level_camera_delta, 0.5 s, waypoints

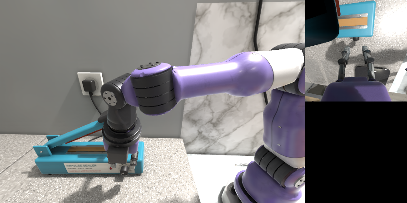R -73 254 196, -14 97 20, 99 14 1, 33. Camera 351, 0 41 91, 100 0 0

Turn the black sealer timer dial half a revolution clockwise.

R492557515494499484500
